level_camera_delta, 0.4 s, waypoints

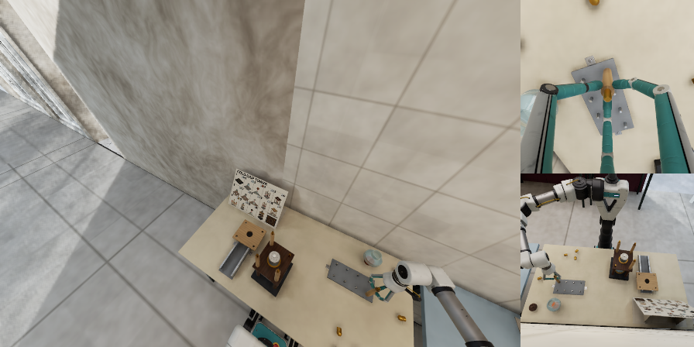R 575 1025 195, 1 100 0, -98 1 -19, 18, tips 0 -15 199, 14 8 199, -13 8 199. Base. Camera 1149, 0 71 70, 100 1 0

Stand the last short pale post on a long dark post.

R492460500500499500484t500513496i482489493m517490493 B500500500
